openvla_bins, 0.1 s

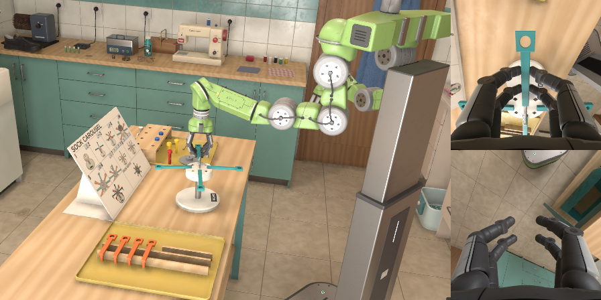R 454 -180 2224, -7 90 43, -89 14 -43, 34, tips 18 -25 146, 18 25 146, -18 25 146, -18 -24 147. L -102 9 1797, -8 90 42, 100 4 9, 7, tips 18 10 146, 18 -13 146, -18 -12 146, -18 11 146. Base. Camera 1809, 7 -90 -43

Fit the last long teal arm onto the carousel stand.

128 128 128 128 128 128 69 128 128 128 128 128 128 128 128 128 128 128 128 128 131 129 128 128 128 0 128 128 128 128 128 128 128 128 128 128 128 128 128 128 128
